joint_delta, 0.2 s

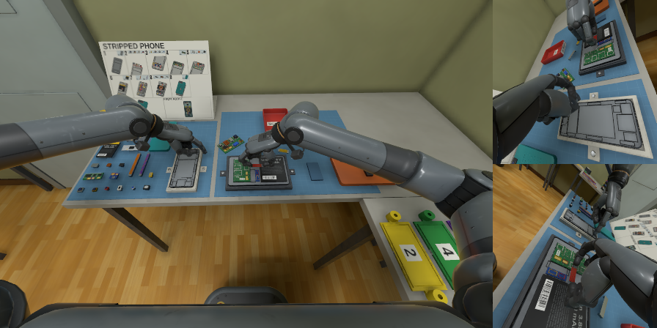R joints 48 54 -54 114 81 -58 -19, 514 -37 845, 1 1 -100, 18 98 1, 21, tips 17 20 108, 26 71 109, 6 45 63, -14 43 56. L joints 62 82 -72 117 95 -42 -13, 542 202 861, -3 5 -100, -53 85 6, 0, tips 35 -77 95, 30 -110 121, 6 -40 65, -13 -38 59. Torso joints 590. Base. Head 0 52. Camera 126 0 1339, 62 0 -78, -1 -100 0

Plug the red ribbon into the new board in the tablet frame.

R492484485507480510503485t502513496i499488495m500500500r500500500 L500500500500499500501500t500500500i500501500m500500501r500500500 B500500500 E500499
